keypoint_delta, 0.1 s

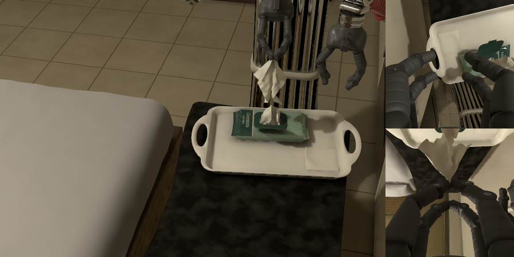R 183 813 1242, -7 74 -67, 99 0 -11, 0, tips 18 -5 148, 18 8 148, -18 4 147, -18 -5 147. L 338 844 1163, -9 98 -15, -94 -3 34, 42, tips 18 29 146, 18 -29 147, -18 -29 147, -18 29 147. Camera 1114, -2 65 76, 100 4 0

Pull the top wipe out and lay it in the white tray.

Rt500530481i500459472m500462473r500538473 L500500500504500499496500502t500500501i500500500m500500500r500501500
